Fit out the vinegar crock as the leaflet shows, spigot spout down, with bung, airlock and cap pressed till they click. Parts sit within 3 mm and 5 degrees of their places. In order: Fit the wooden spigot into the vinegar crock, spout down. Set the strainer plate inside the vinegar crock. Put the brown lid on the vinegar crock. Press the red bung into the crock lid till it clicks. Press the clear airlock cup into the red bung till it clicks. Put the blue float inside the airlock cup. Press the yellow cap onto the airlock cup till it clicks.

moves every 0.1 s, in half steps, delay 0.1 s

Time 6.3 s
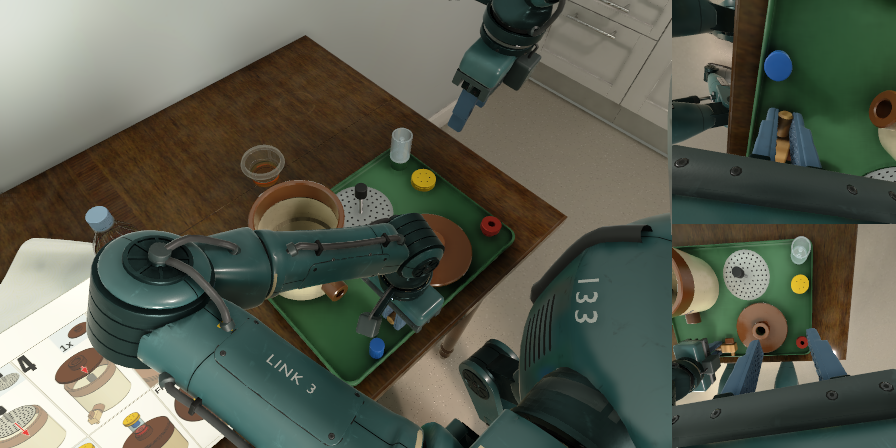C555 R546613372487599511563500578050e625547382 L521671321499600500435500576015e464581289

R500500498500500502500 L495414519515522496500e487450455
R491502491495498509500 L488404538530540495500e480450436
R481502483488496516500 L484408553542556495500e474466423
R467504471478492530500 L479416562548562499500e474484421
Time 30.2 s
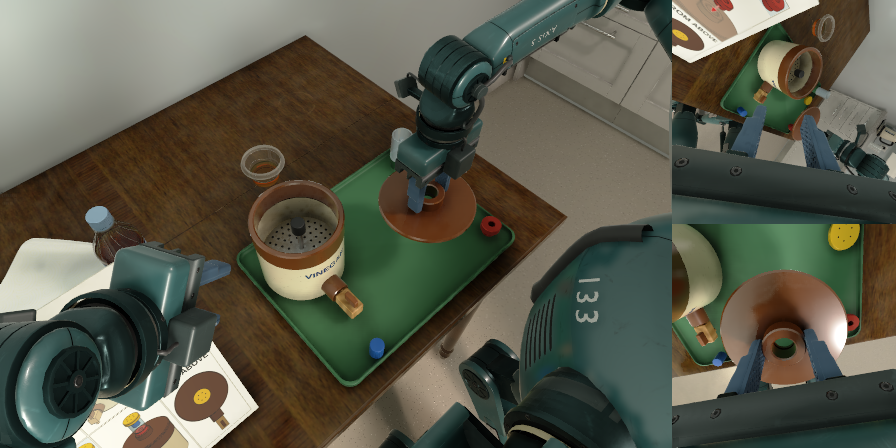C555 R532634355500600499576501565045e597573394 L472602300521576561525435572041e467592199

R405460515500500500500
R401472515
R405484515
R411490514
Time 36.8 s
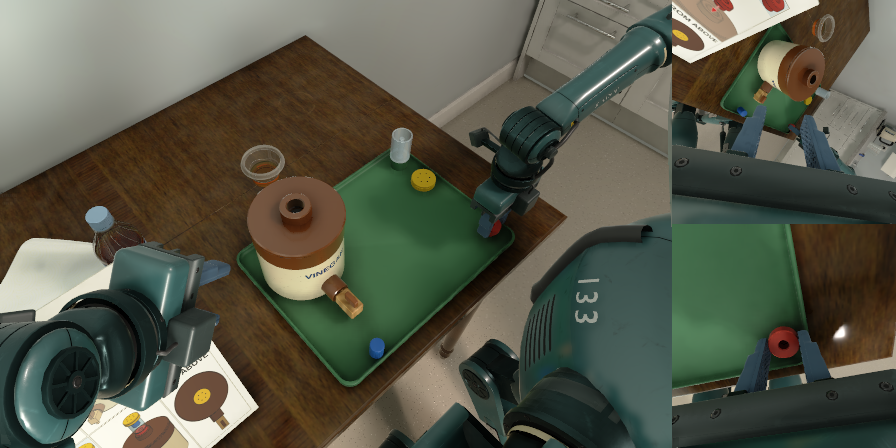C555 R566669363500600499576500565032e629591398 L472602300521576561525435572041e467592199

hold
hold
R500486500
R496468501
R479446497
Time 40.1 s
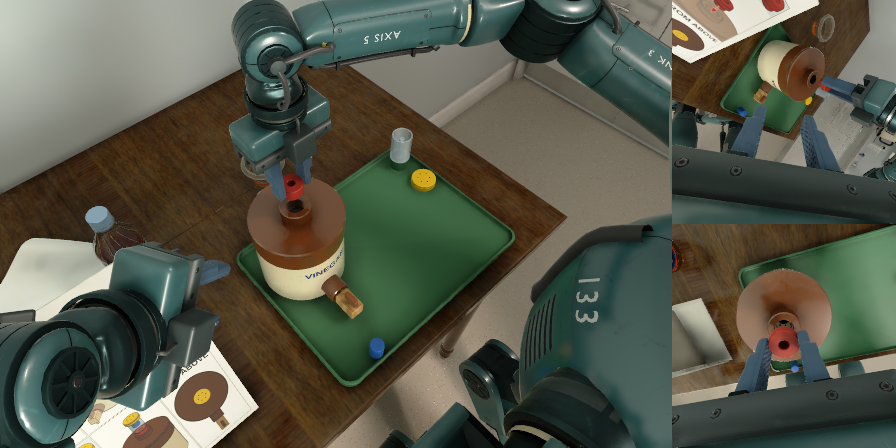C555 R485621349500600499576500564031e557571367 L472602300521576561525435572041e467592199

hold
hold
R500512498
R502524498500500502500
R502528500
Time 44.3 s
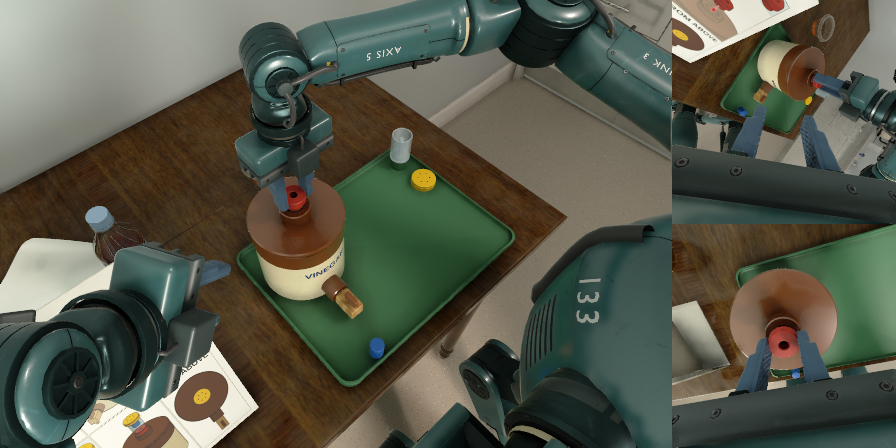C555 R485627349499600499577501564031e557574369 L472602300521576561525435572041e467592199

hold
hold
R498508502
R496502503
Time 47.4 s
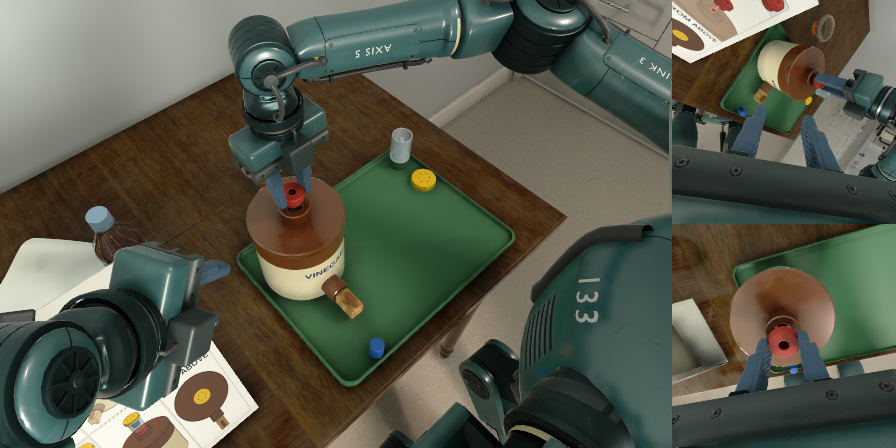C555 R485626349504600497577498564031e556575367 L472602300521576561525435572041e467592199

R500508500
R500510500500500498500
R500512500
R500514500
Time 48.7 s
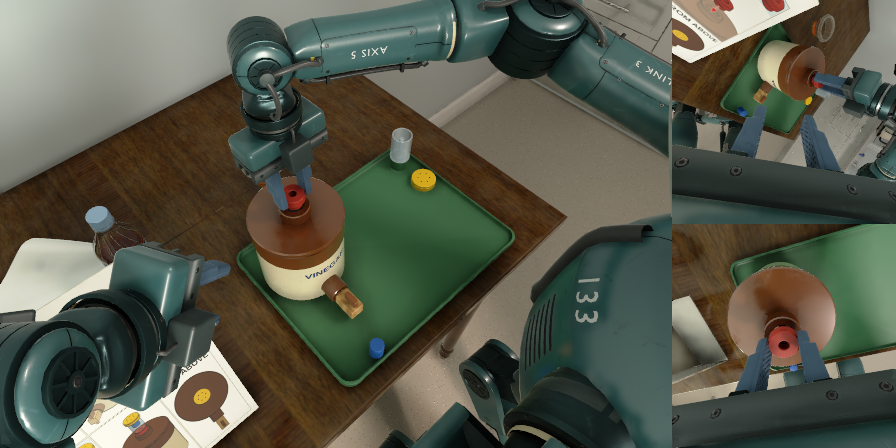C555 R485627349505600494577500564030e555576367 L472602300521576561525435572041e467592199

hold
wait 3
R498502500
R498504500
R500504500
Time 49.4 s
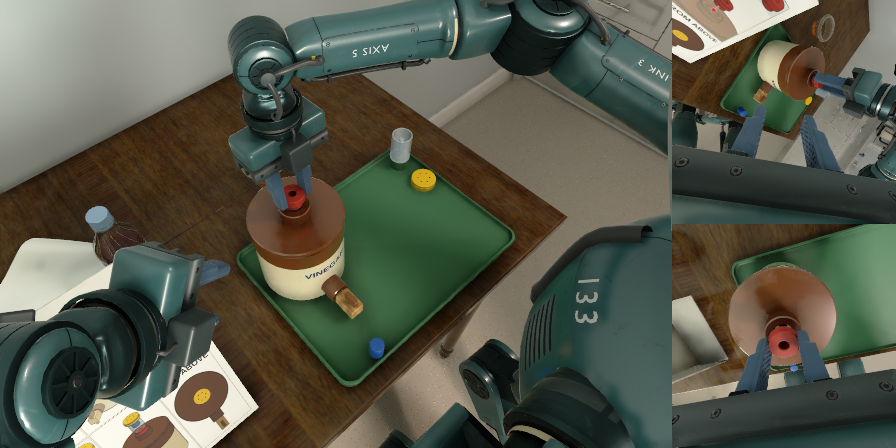C555 R485627349505600494577500564030e555575366 L472602300521576561525435572041e467592199

R502506498
R502510498
R500512498498500500500
R500514500
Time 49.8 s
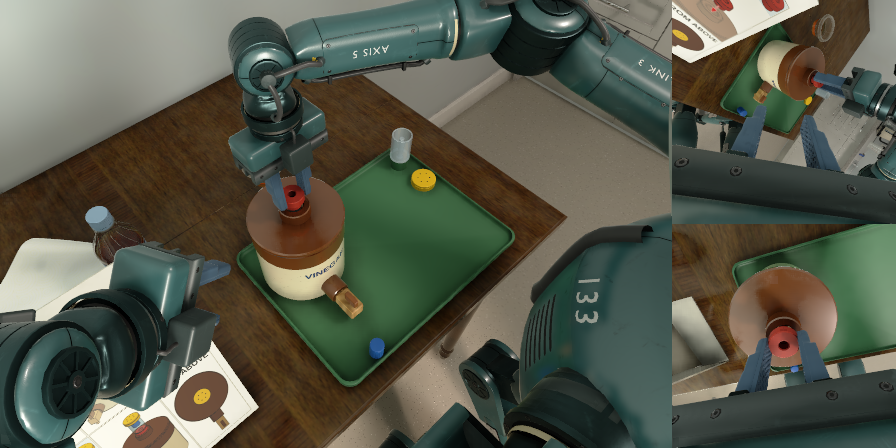C555 R485627349505600495577500564030e555575367 L472602300521576561525435572041e467592199

hold
hold
R500508500505500503500
R500502500509500507500
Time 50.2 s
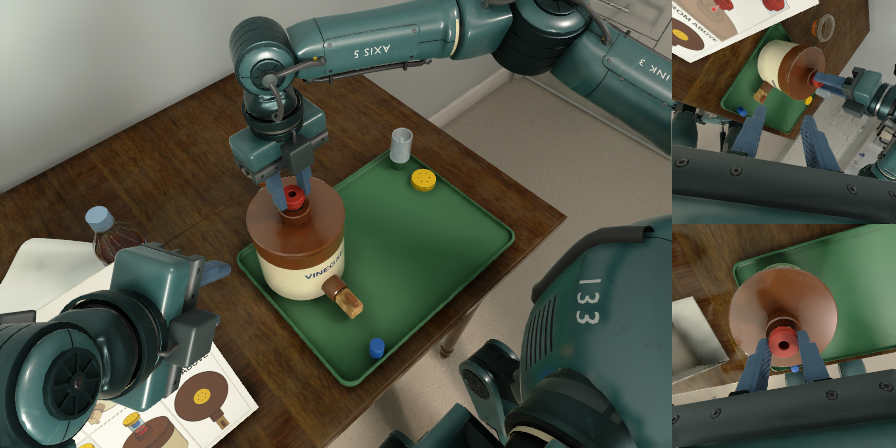C555 R485627349504600495577500564030e555575367 L472602300521576561525435572041e467592199

R500500500509500509500
R500500498509500509500
R502502498
hold
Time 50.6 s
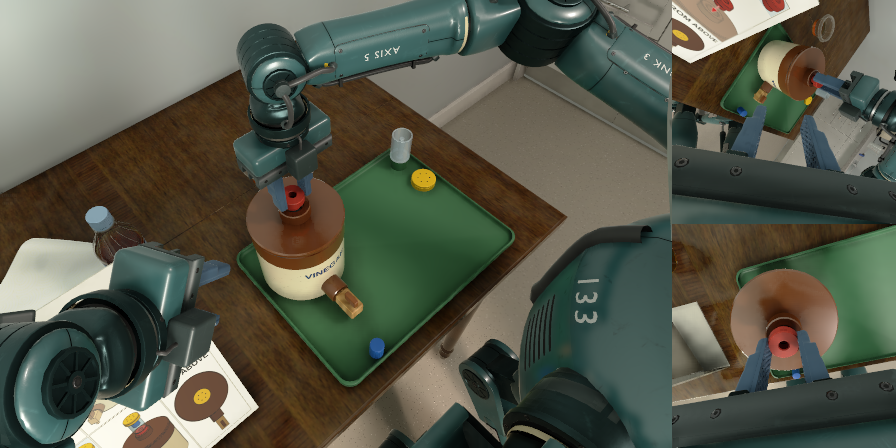C555 R485627349499600501577500564030e557573368 L472602300521576561525435572041e467592199

R502502498
hold
R502504498497500496500
R502506500493500493500
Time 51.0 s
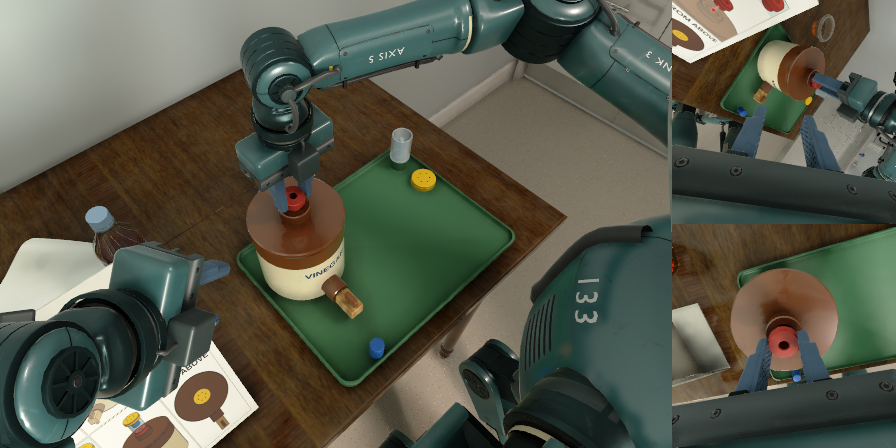C555 R485627349498600502577500564030e558573369 L472602300521576561525435572041e467592199

R500506500491500491500
R498504500491500493500
R498504500493500495500
R500504502495500497500
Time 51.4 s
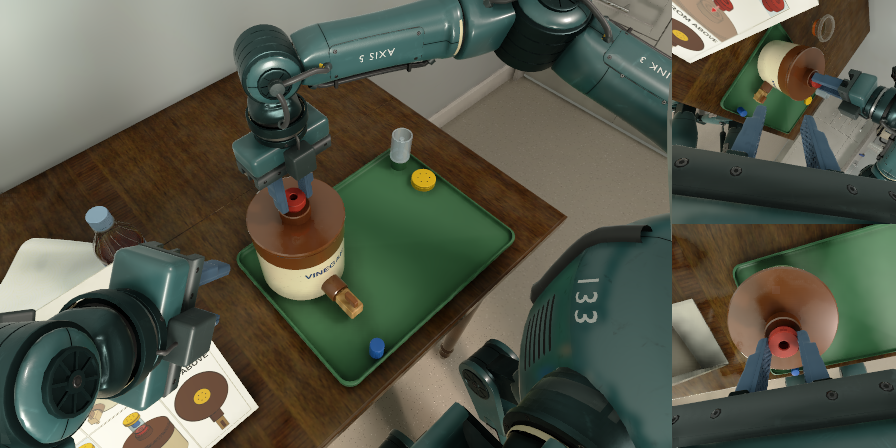C555 R485628349503600497577500564030e556575368 L472602300521576561525435572041e467592199

R500504500
hold
hold
hold
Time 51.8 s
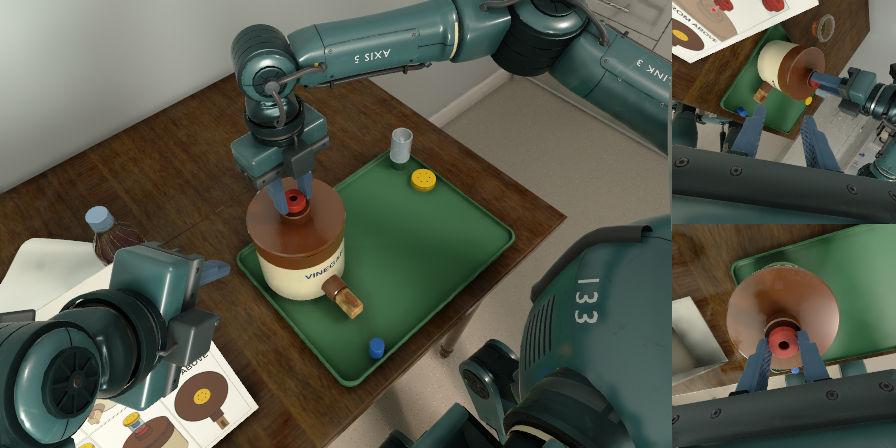C555 R485629349504600495577500564030e556576367 L472602300521576561525435572041e467592199

R500508500
R500516500
R500520500
R500522500
R500514500
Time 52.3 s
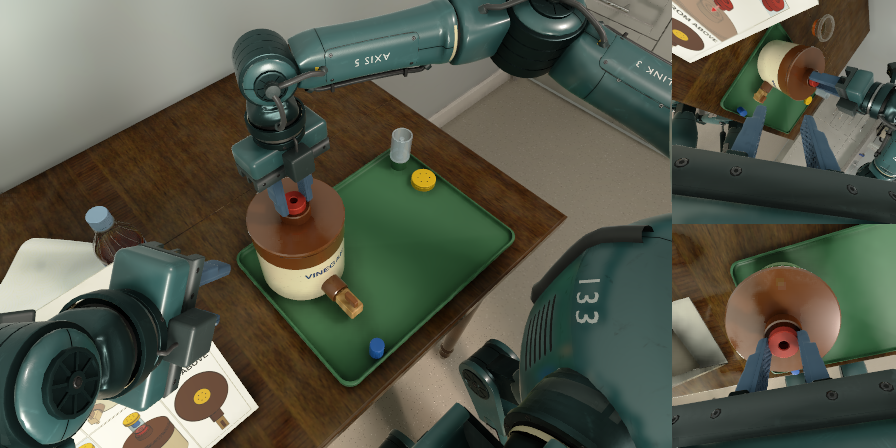C555 R485630349504600495577500564030e555576367 L472602300521576561525435572041e467592199

R500504502498502498500
R500500502498518498500
R500500500500540500500
R500498500500560500500
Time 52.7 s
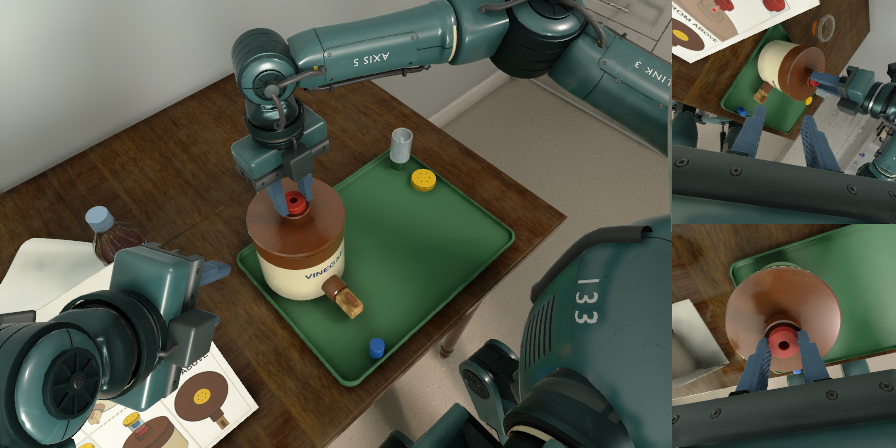C555 R485630349505600494580500560030e556577367 L471602300521576561525435572041e467592199

R498498500500574500500
R498496500500580500500
R500496500500580500500
R498496500500580500500e509482503
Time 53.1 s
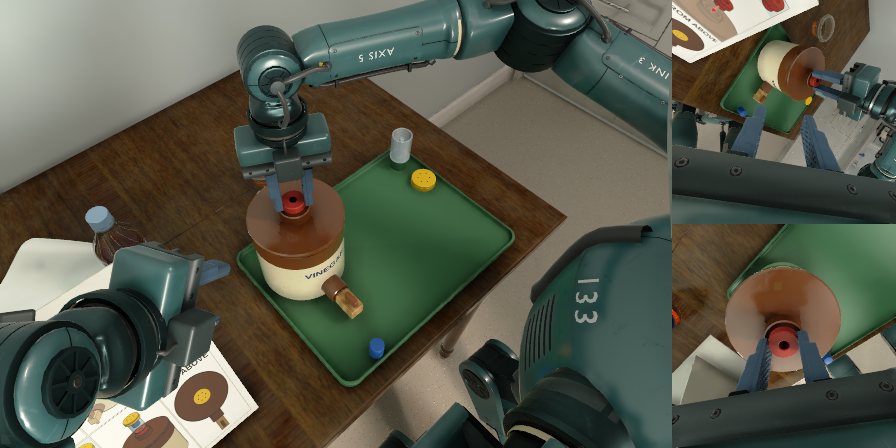C555 R485630349501600493599500514030e557575369 L472602300521576561525435572041e467592199

R498498500500580498500
R500498500500578498500
R498498500500572502500
R500504500500546500500
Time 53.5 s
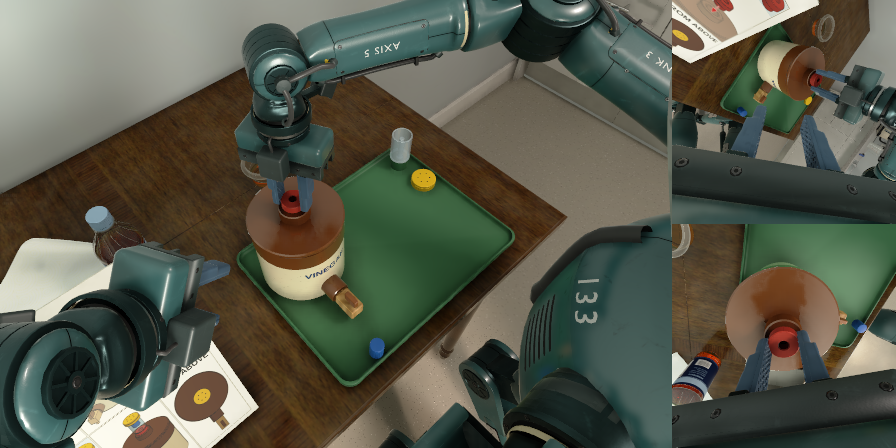C555 R485629349498600493591499457030e558572369 L471602300521576561525435572041e467592199

R500512500500518500500
R500520500500504500500
R500530500
R500538500
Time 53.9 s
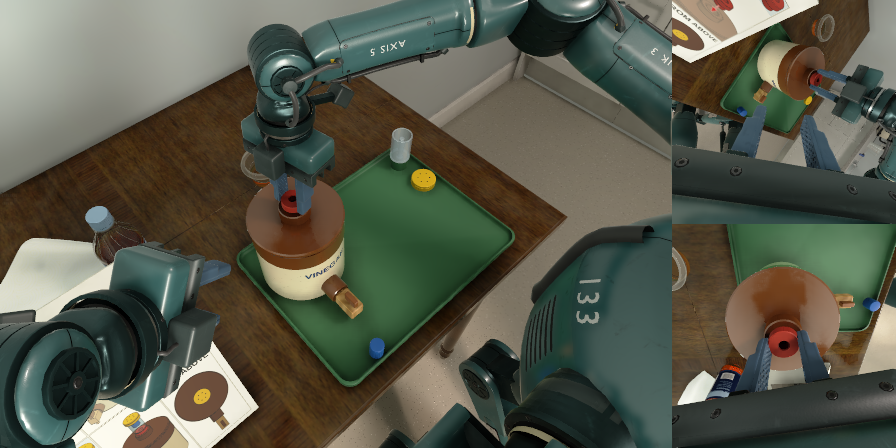C555 R485629349496600493580499440030e559571370 L472602300521576561525435572041e467592199

R500544500
R500542500
R500540500 L496502503498500500500
R500530500
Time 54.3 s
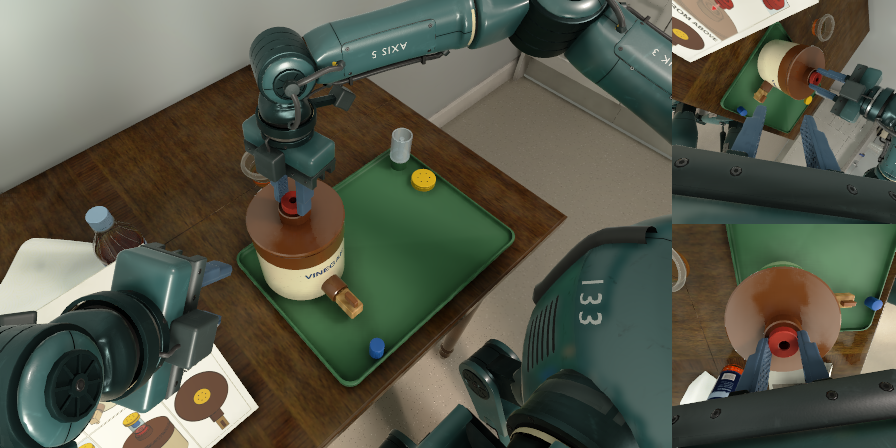C555 R485630349495600493579500439030e559572370 L472602300521576561525435572041e467592199

R500518500
R500504500
R500494500
R500492500
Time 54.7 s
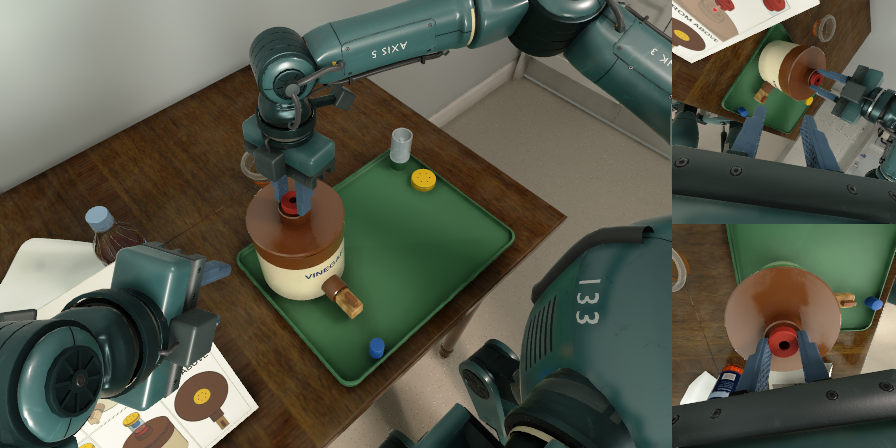C555 R485630349495600493579500439030e559571370 L472602300521577561525436572041e467592199

hold
hold
hold
R502498502
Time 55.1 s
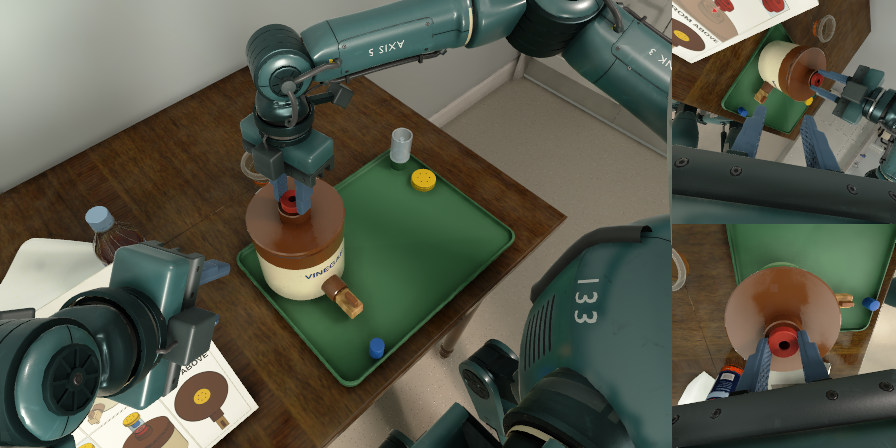C555 R485629349497600493580499440030e559571369 L471602300521577561525436572041e467592199

hold
R502502502
R500506502
hold
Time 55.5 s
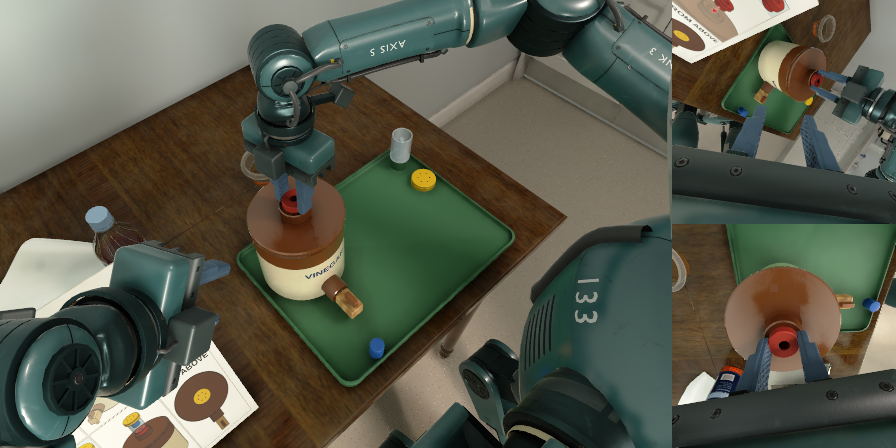C555 R485630349496600493580499440030e559571370 L471602300521577561525436572041e467592199

R502502500500500500521
hold
hold
hold
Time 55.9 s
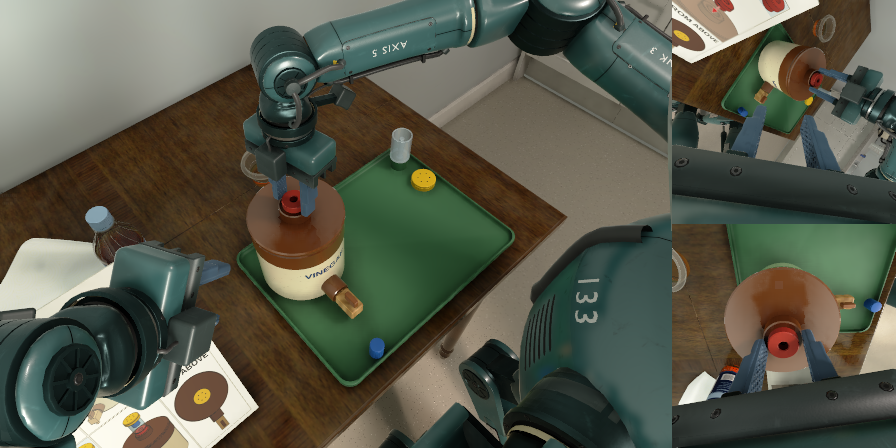C555 R485630349496600493580499440045e560571370 L472602300521577561525436572041e467592199

hold
hold
R500498500
R500486500
R503472506500496500500
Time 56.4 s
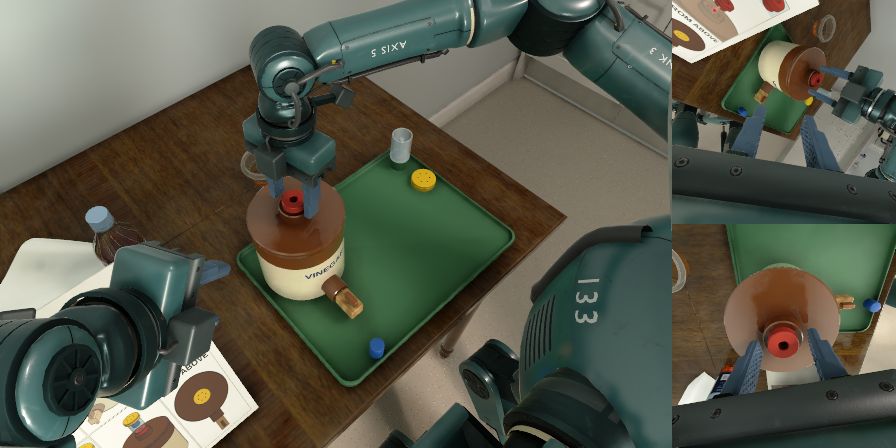C555 R485629349496600493580499440051e560571370 L472602300521577561525436572041e467592199

R522468527500484500500
R543472552502472502503
R560488574504458501500e561488551
R567504581504450501500e565498555
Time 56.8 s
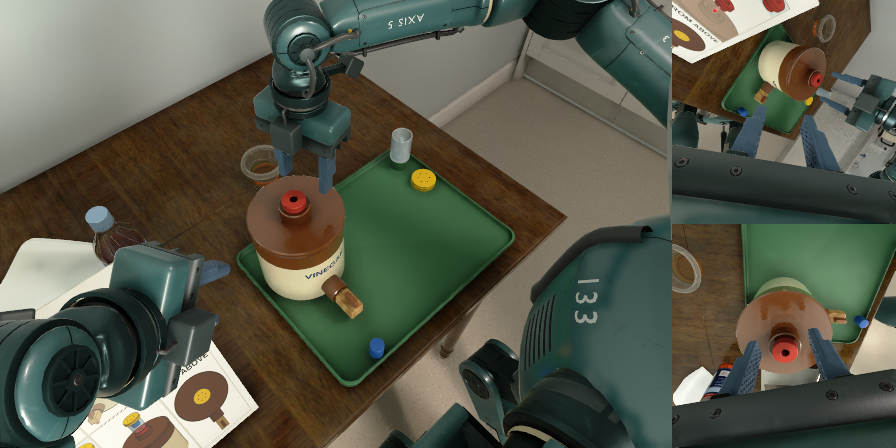C555 R491624356496600494588500452054e564569374 L472602300521577561525436572041e467592199

R570516582504444499500e565510553
R570520582504440499504e571516550
R568524583504438499500e568520544
R567526581504438499500e569524540
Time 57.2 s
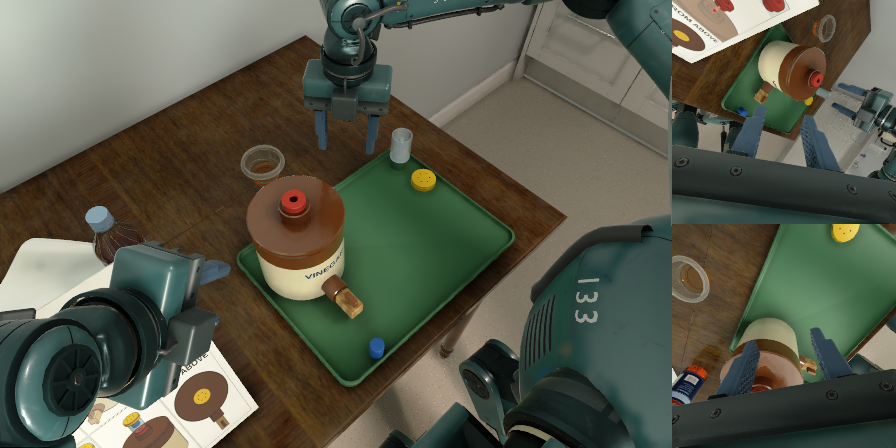C555 R507628376498600496600502497058e582571388 L472602300521577561525436572041e467592199

R570530582504436499500e568524536
R567532581502438500504e565524530
R567538581502442500500e563522525
R564542575504446497500e560530521
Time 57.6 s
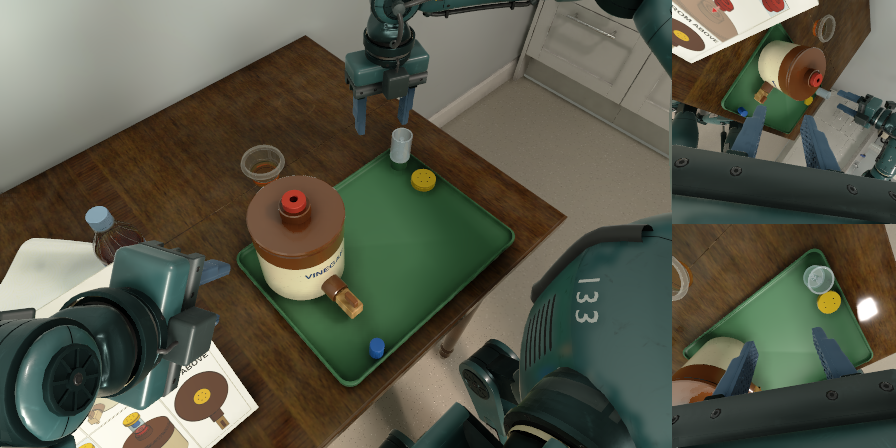C555 R522635393499600497591502541062e597576394 L472602300521577561525436572041e467592199

R557550568504452499500e549530517
R545554554502462500500
R525550531502478500500
R510540511
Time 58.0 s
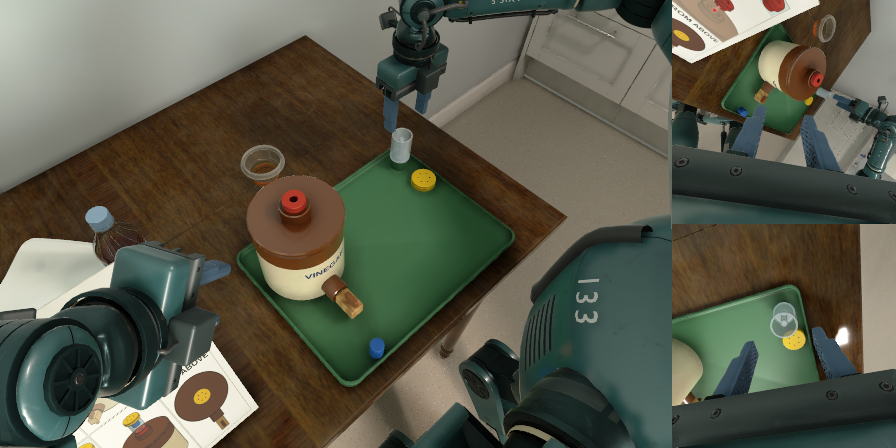C555 R531644404499600499577501563062e604581397 L472602300521577561525436572041e467592199

R500522500500498498500
hold
R498500500500500500500
hold
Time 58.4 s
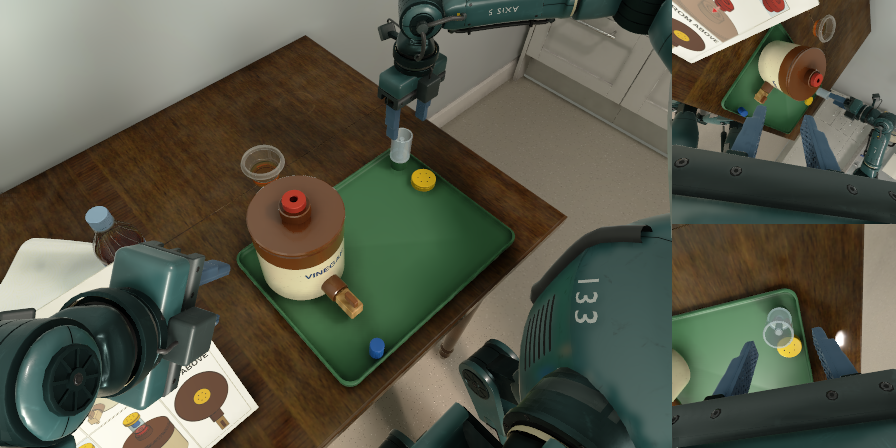C555 R531648405500600499576501565062e604584397 L472602300521577561525436572041e467592199

R500500498
R493510497
R489524496
R491542495
R498554498
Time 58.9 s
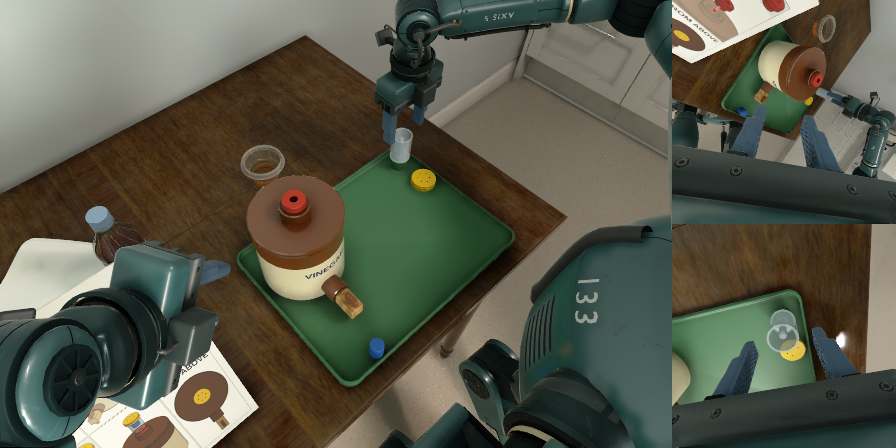C555 R530652404500600499576501565062e603585397 L472602300521577561525436572041e467592199

R500548500
R500536500
R500518500
hold
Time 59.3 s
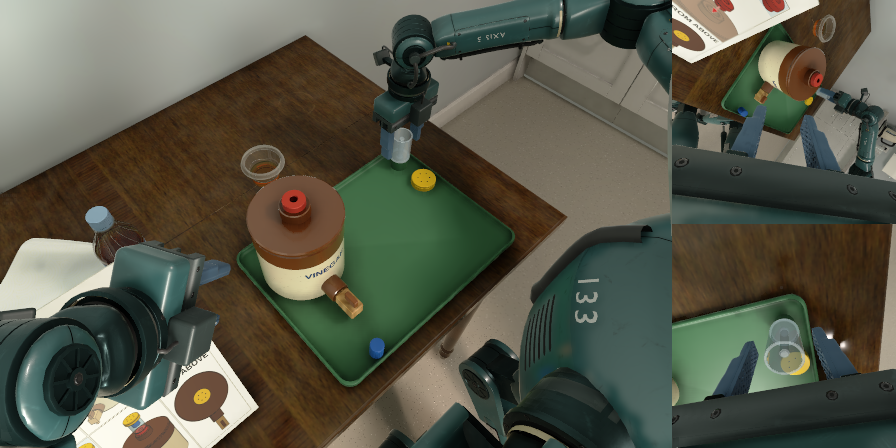C555 R529661404500600499576501565062e602589398 L472602300521577561525436572041e467592199

R500500500
R500500498500500500460
R500500500500500500460
R500500500500500500460
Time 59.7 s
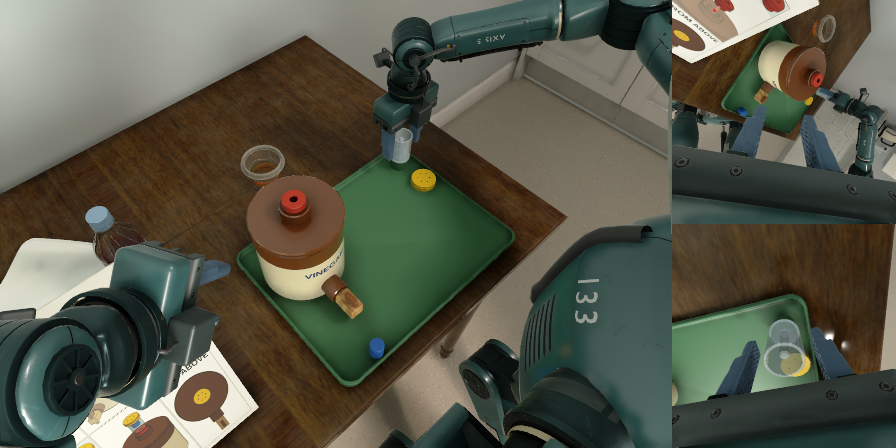C555 R530661404500600499576501565054e602590398 L472602300521577561525436572041e467592199

R500500500500500500460
R500500500500500500460
hold
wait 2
R500484500
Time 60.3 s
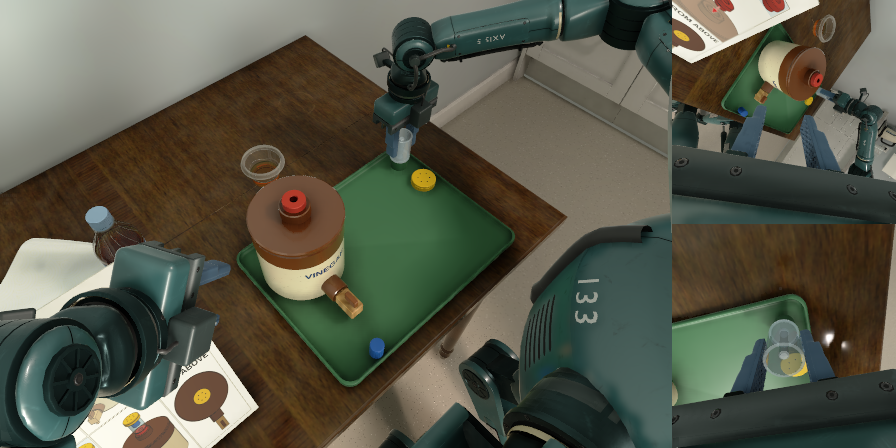C555 R530661404500600499576501565037e602590398 L472602300521577561525436572041e467592199

R498466498
R490440489
R480426477
R465420457
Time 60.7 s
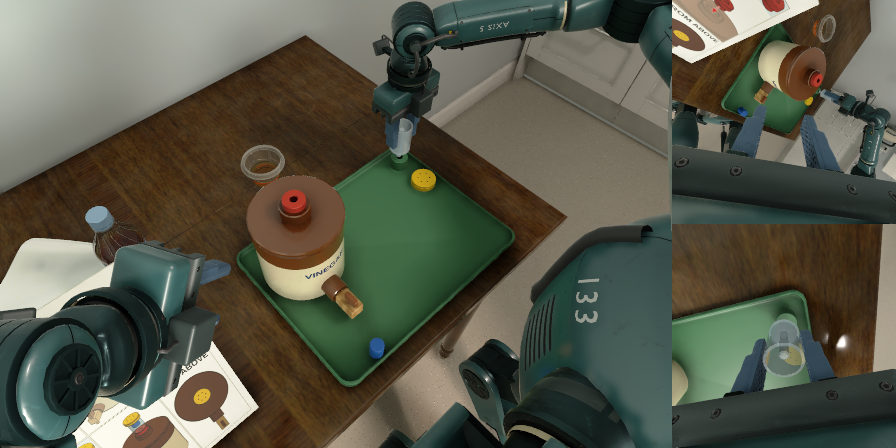C555 R528652402500600499576501565037e602587397 L472602300521577561525436572041e467592199

R455426444e463460485
R445428436e450458479
R445434434e446462476
R443436430
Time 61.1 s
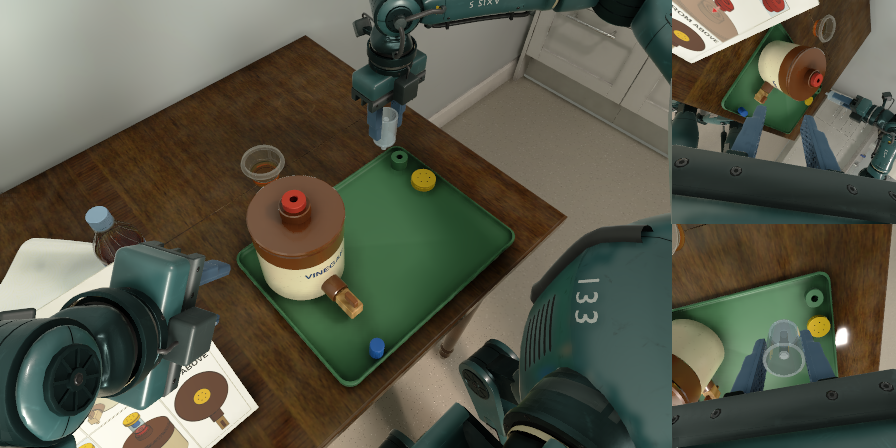C555 R519636390500600499576501565037e595579394 L472602300521577561525436572041e467592199

R443436430
R443438432
R443440430
R440442428
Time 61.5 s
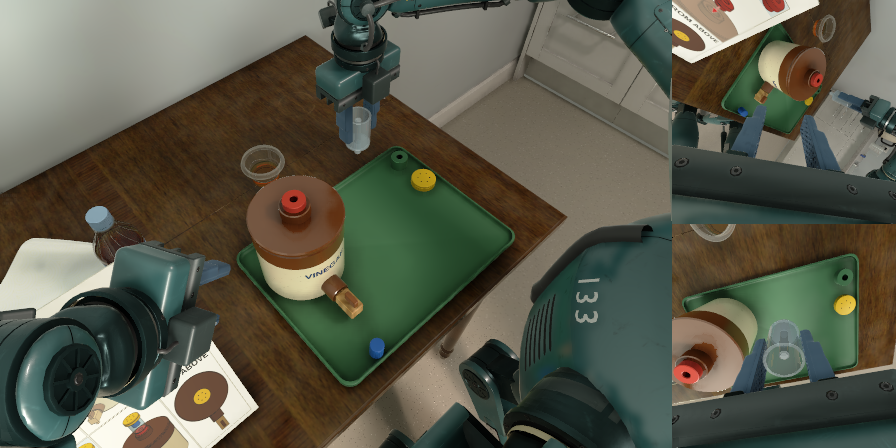C555 R507623376500600499576500565037e582572388 L472602300521577561525436572041e467592199

R440446426
R440450426
R440452424
R440464428
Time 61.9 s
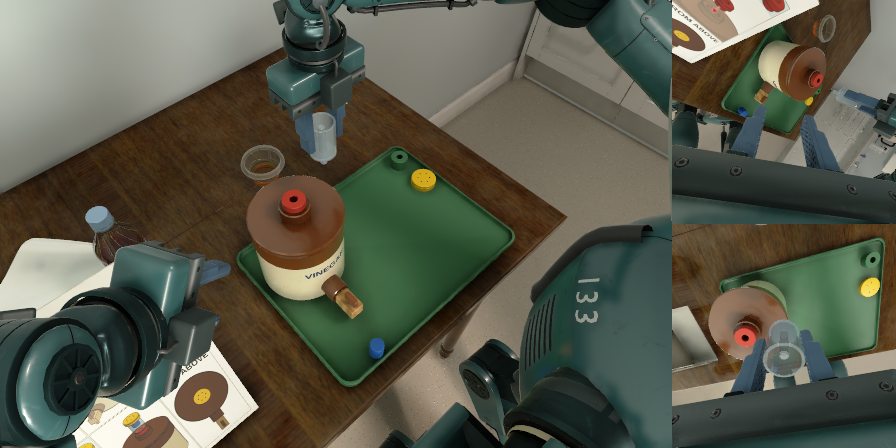C555 R494612360500600499576500565037e568567376 L472602300521577561525436572041e467592199

R447480435
R465506459
R485524484e490504489
R498522500
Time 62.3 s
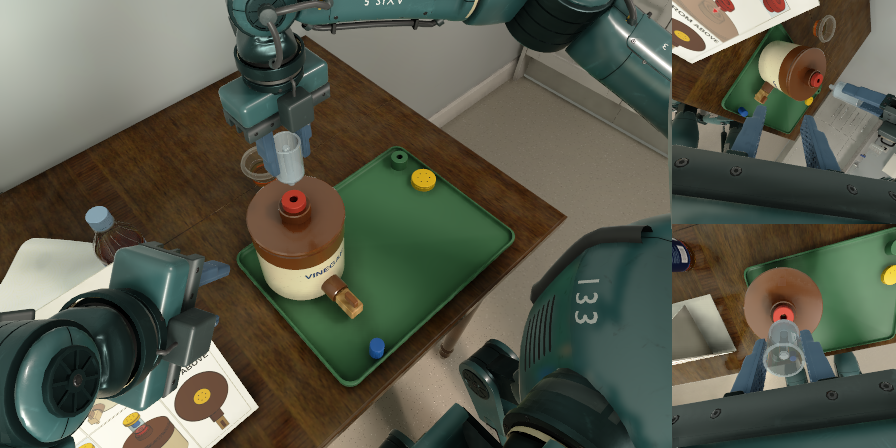C555 R485609349500600499576500565037e557566364 L471602300521577561525436572041e467592199

hold
hold
hold
R500510500498500500500
R500520500496500501500
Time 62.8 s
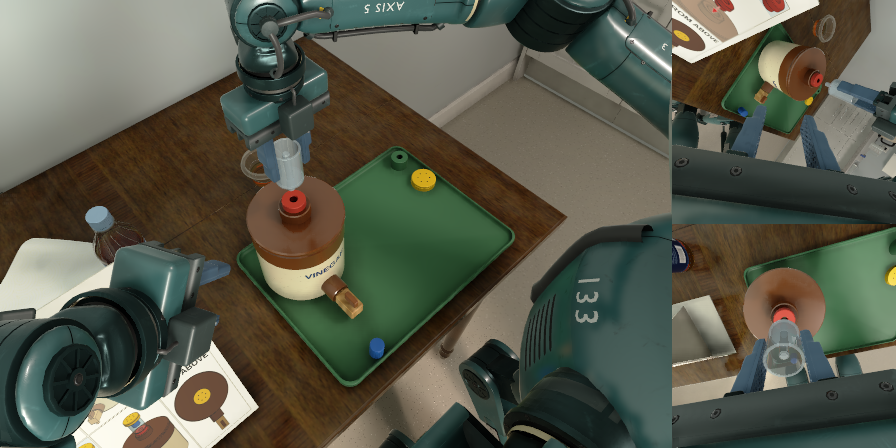C555 R485611349500600499576501565037e557566364 L472602300521577561525436572041e467592199

R500526502
R500522502
R500520500
R500516500
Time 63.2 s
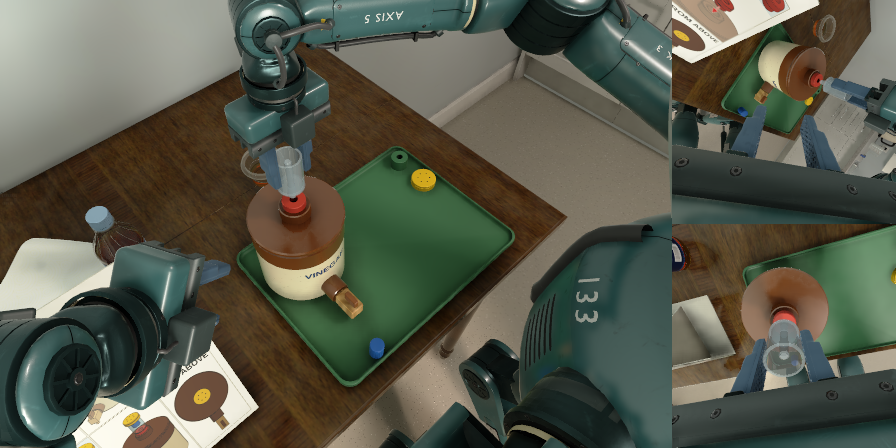C555 R485616349500600497576502565037e558568366 L472602300521577561525436572041e467592199

R500510500
hold
hold
hold
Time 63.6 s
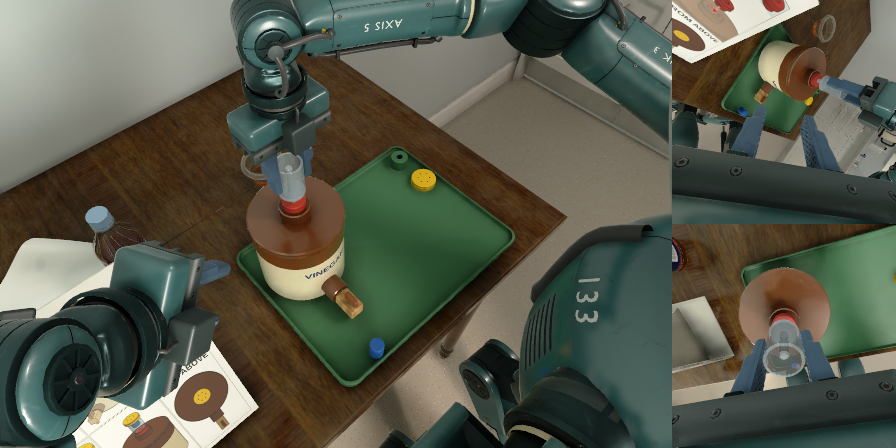C555 R485618349500600498576502565037e558569367 L472602300521577561525436572041e467592199

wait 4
R500508498
R500516498
R500522498
R500522500
R500522500
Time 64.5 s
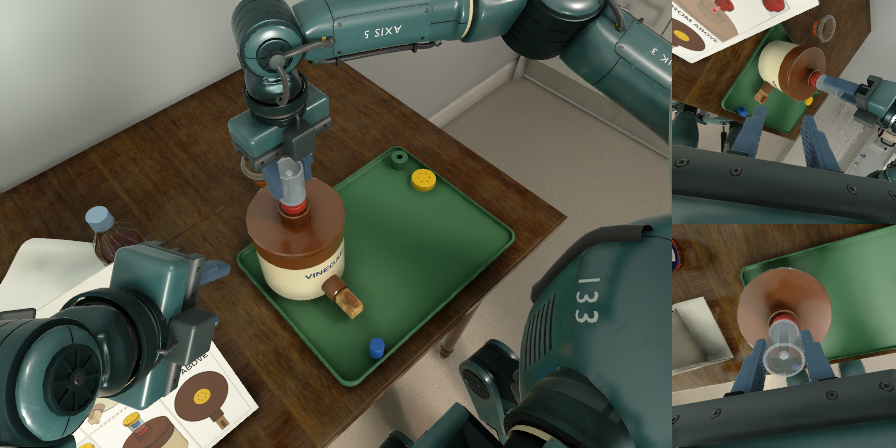C555 R485621349500600498576502565037e557570367 L472602300521577561525436572041e467592199

R500524500
R500532500
R500538500
R500540500
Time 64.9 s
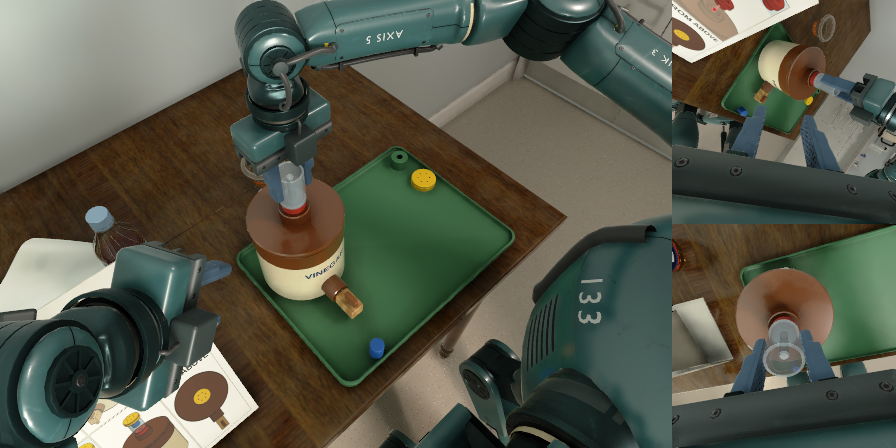C555 R485622349499600498576502564037e558571368 L472602300521577561525436572041e467592199

R500536500
R500526500
R500516500
R500504500
